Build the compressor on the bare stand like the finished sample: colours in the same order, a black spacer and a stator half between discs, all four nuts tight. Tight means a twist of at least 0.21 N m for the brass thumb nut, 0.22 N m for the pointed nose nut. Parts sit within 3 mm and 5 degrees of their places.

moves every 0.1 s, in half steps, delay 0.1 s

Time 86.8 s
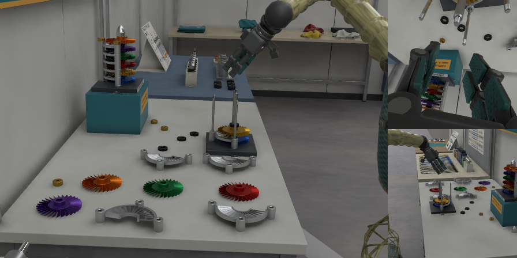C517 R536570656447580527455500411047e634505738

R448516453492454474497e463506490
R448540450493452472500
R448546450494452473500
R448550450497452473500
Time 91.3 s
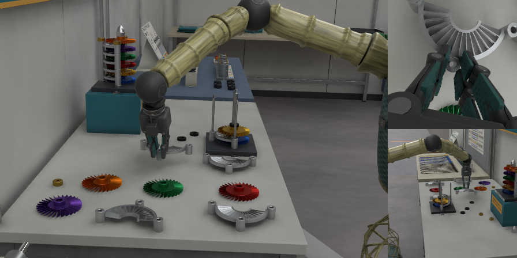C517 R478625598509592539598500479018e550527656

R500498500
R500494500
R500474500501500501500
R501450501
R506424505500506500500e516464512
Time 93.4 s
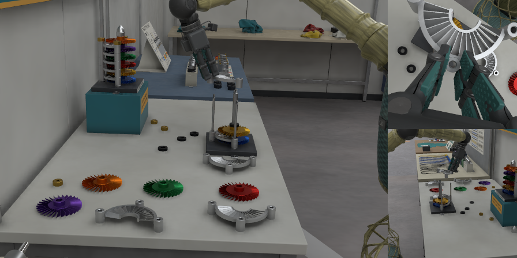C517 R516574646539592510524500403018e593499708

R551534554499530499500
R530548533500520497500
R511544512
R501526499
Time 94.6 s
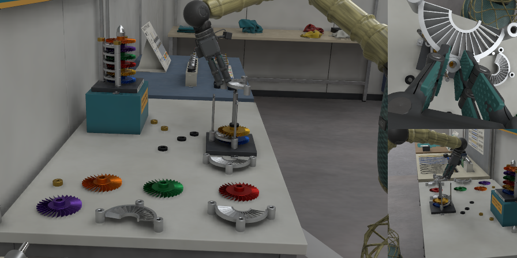C517 R528582660541591499496500400018e604503720

R466518493
R481522494
R494528497
R500546500e490520508
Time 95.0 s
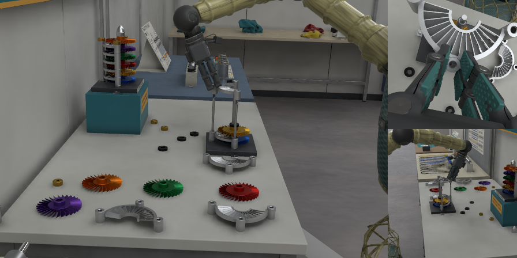C517 R520586659541591499496501400018e597505716

R500562500e486530509
R500584500e482534505
R501600499e476540503
R500594497
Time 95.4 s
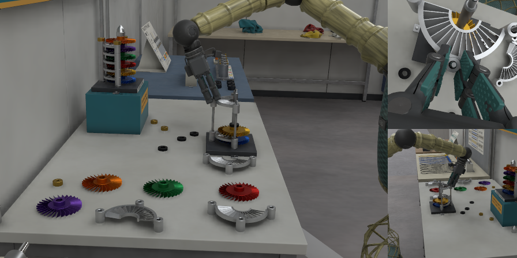C517 R520600659541591499496501400018e594510717

R500580500499498501500
R501556499
R501534499
R501514499
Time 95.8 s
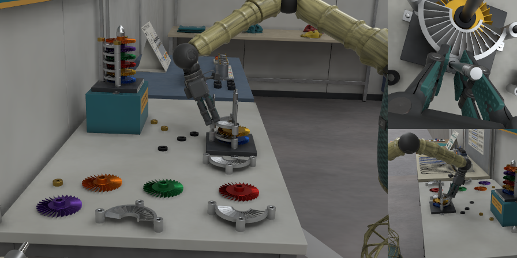C517 R520617659541591499497500400018e590517717

hold
hold
R500500497500500500517
Re500506503
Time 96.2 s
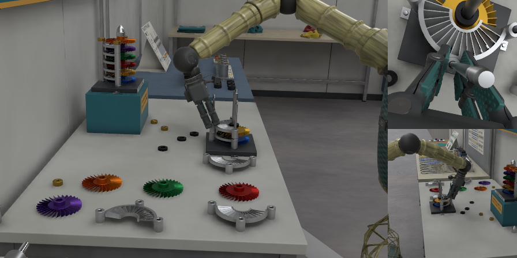C517 R520620659540591499497500400018e589517717

hold
R500498500
hold
hold
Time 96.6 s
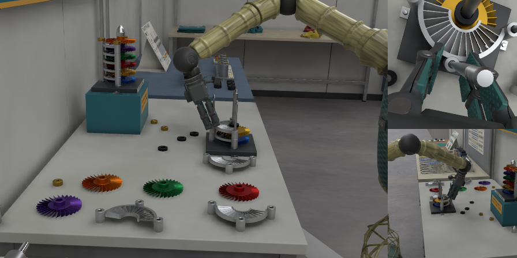C517 R519620659540591499497500400035e589518717

hold
R494478500
R482456499
R450448498e482488475
R422454497e463498461
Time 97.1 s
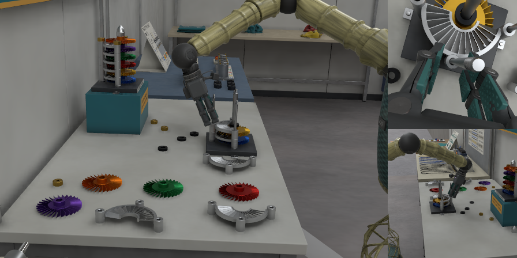C517 R518617659541591499497500400035e589516716

R415466480500500506500e458496454
R430472458501500514500e468488458
R474484430501500523500e492478476
R514500410502500531503e513470495
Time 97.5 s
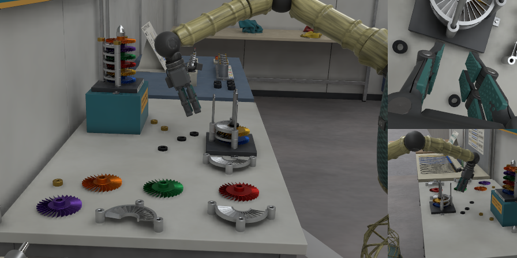C517 R501607655537593499497500400035e582515708

R535510402502500534500e520466499
R539510403500500533504e518464495
R539512403500500533500e514464488
R541512402500500533505e508462480
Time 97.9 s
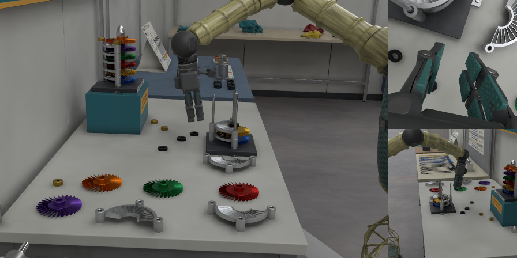C517 R506608635515599500497501400036e584508706

R541512402497500533500e503458467
R541512402497500533500e498456458
R541512402500500533500e493454445
R541512402499500531500e487452431
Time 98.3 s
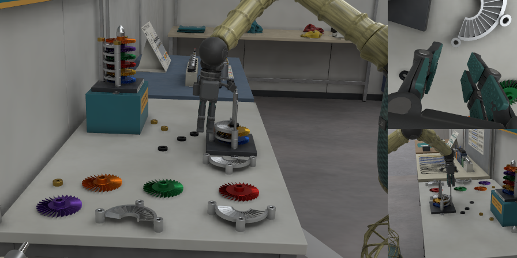C517 R514611614490600501496501400041e584498698

R541514402499500531500e483450417
R539514403500500533503e480454406
R539514403500500533500e475464399
R539514403499500531504e471476395
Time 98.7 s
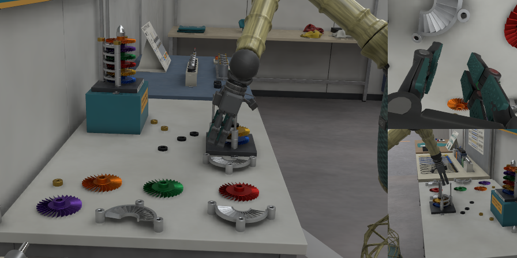C517 R521613596470595502496501400041e580488680

R539514403499498531500e466488391
R538518405502498531500e462502387
R534530412501500528500
R530542425500500524500
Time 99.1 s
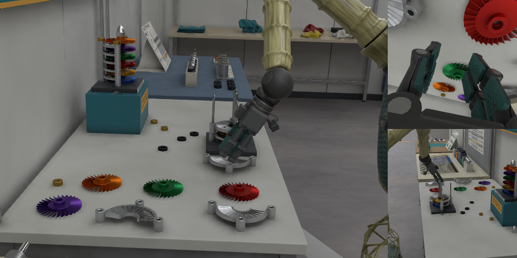C517 R530617572446584503496501400045e573485656

R519546452498498517500
R509542481
R503526497
R500508500500500500500
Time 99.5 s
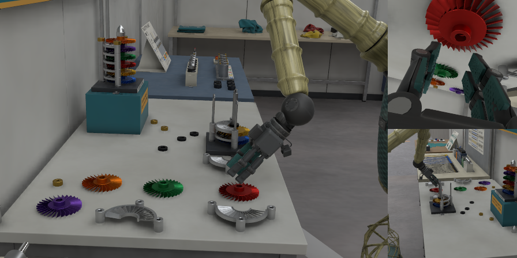C517 R534626561436577502496500400045e565492639

hold
hold
hold
hold
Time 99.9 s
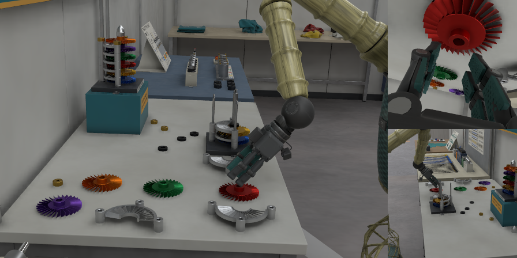C517 R534627561436577502496500400045e564493639

R501500501
hold
R499502501
hold
R500500500
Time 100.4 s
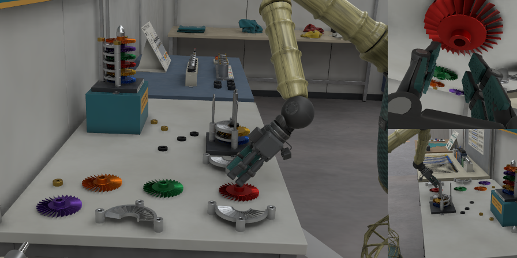C517 R534627561436577502496500400045e564493639

hold
R501504499
R500516497
R500524497
R500522497
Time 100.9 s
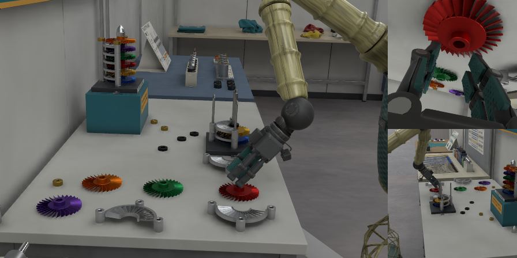C517 R534628561436577502496500400045e563494638

R501514499
R500506500
R500502500
hold
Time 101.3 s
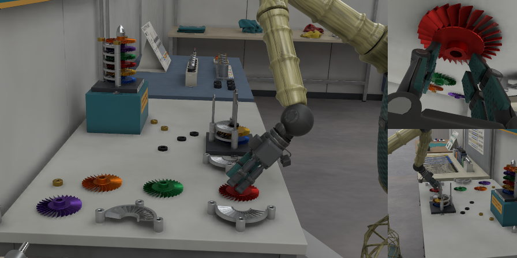C517 R534632561436577503496500400045e561497637

R500500500500500500460
R500500500500500500460
R500500500500500500460
R500500500500500500471
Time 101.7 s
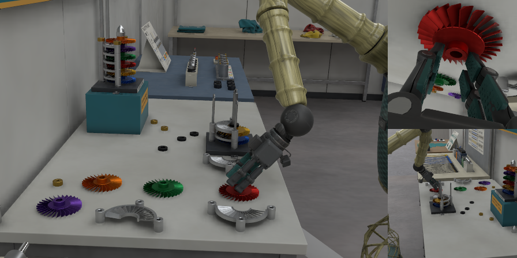C517 R534632561436577502496500400029e561497637

hold
hold
R501474501
R500448506500502500500
R501424520500504500500
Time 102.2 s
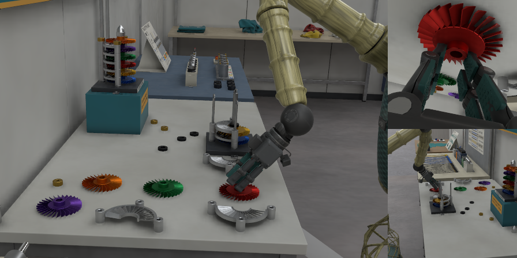C517 R534632561436577503496500400029e562496638

R500410535500508500500
R497412557500512500500
R498424574500514500500e558450579
R499438588500516500500
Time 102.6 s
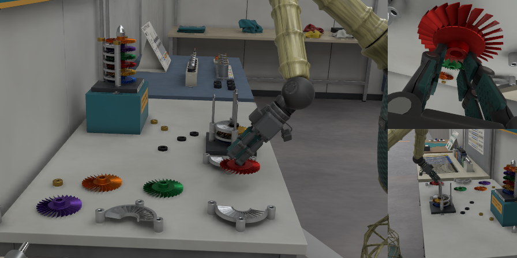C517 R534613569436577506491500400028e574482648

R496446594500518500500
R498450595501518501500
R498450595503520500500e562474575
R499450596501520499500e565480578
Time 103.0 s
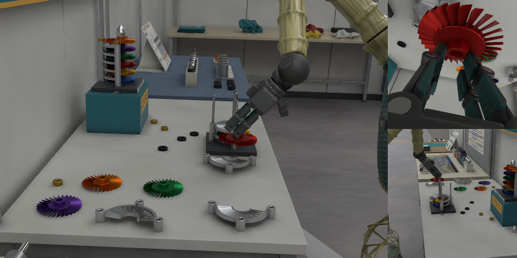C517 R534601588437577513479499402028e587474666

R499450596500520500500e567482577
R498450595501520501500e569484573
R498450595503520500500e571488570
R498450595501520499500e573492569
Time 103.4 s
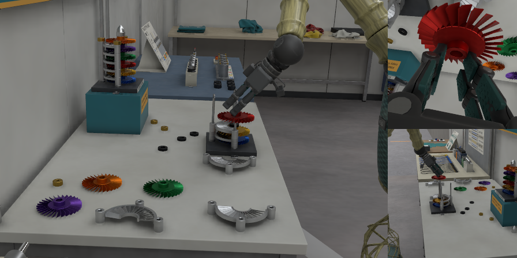C517 R533590609440577522466499406028e601470684

R498450598500520500500e574496567
R498450595501518501500e572500563
R499454588501518501500e564504555
R498476568503516500500e541506538
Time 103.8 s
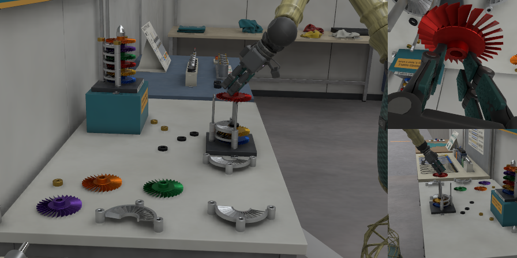C517 R533579630443577529453499412028e618470699

R498500544503510500500e517508520
R497508521e502504507
hold
hold
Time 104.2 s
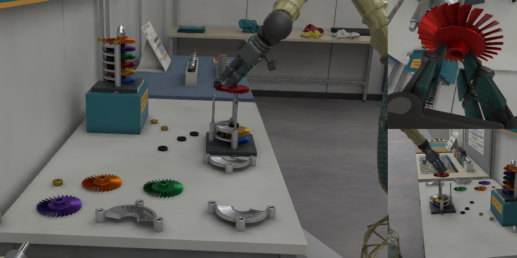C517 R533577640446577534447500415028e623472705

hold
R508502524
R517502553
R523502575e560536571
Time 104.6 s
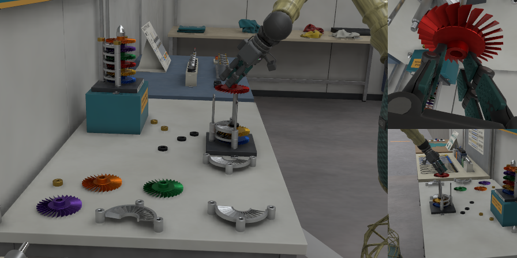C517 R533577641446577534447500415028e625472706

R524506581e562544575
R517522559
R509534529
R502544507
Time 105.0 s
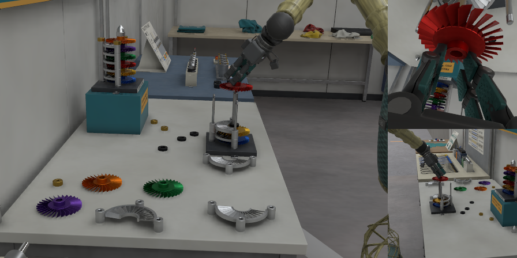C517 R538579657445577534447499415028e636480721

R501554499
R501574499
R501590499e439538504
R501592499
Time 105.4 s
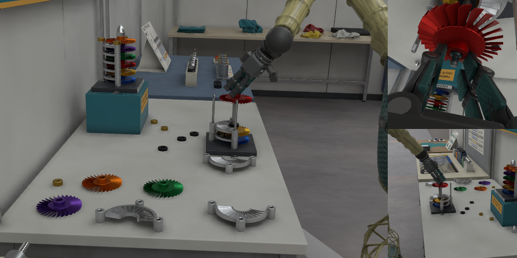C517 R538590659445576535447500415028e629484720

R501580499
R503554497
R503532497
R503514500499500499500
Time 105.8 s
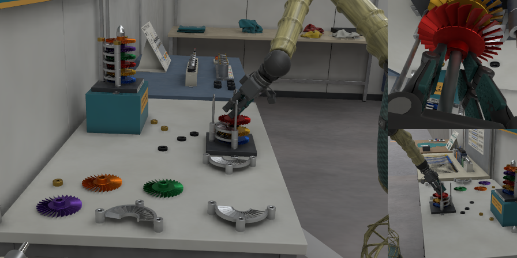C517 R538610659445576535447500416028e617491721

R503504500
hold
hold
R501498499500500500500
hold
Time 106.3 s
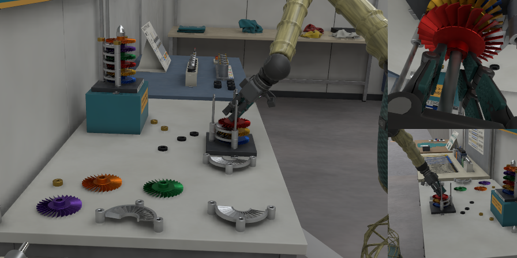C517 R538612659445576534447500415028e616492721

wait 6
R501500499500500500516
hold
hold
hold
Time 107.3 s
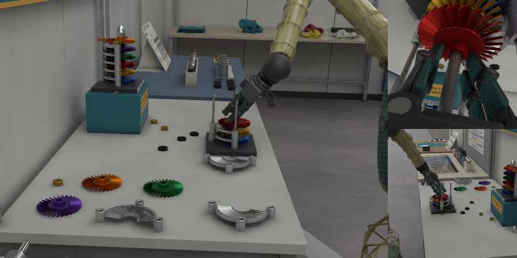C517 R538612659445576534447500415043e616493721

hold
hold
R500474500
R500444500
R501416499
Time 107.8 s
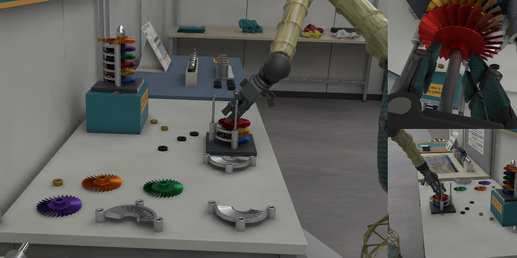C517 R538611659445576534447500415044e617492721

R500402497e566458498
R493396496500500497500e565460497
R483398495e553464492
R453420490498502496500e515468478
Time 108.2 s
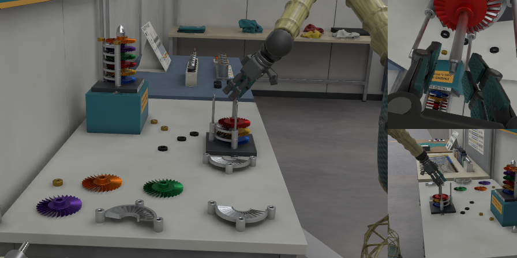C517 R538590659446577534447500415044e631483721

R424448482495502493503e473476465
R403488479495500490500e437490459
R398516478495498490500e419502459
R400530479494500492500e412512460
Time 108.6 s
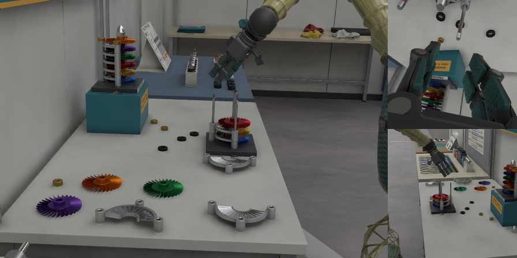C517 R523578656450580532446500416047e627478714

R400532479495500493500e412520460
R398536478495498493500e415526460
R398536478494498495503e416532462
R403540479493500493500e417536463
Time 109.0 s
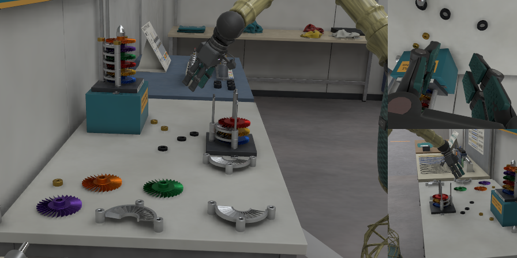C517 R502585651456585529446501416047e608482705

R410548480494500492500e420540463
R421566483497500494500e425548467
R437582486497498497500
R460596493
